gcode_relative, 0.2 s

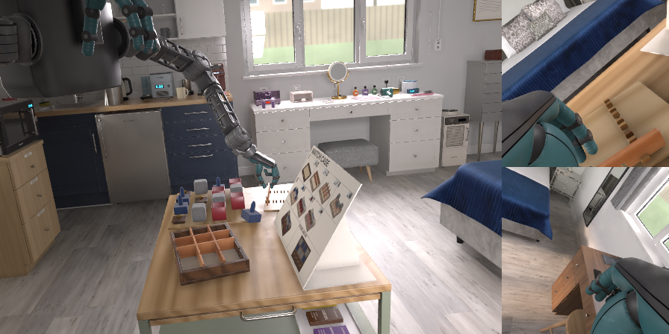R 598 -448 606, 0 0 -100, 100 0 0, 96, tips 15 -12 123, 21 106 124, 4 106 125, -13 107 122. L 413 497 64, 4 0 -100, -94 -33 -4, 13, tips 15 -33 124, 24 -61 126, 7 -61 125, -10 -41 66. Base. Camera 1032 -936 590, -42 87 -28, 91 41 -7

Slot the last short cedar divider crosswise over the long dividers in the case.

T2 G91 G1 X0.5 Y-0.1 Z-12.2 A0.0 B0.0 C0.0 S13.0
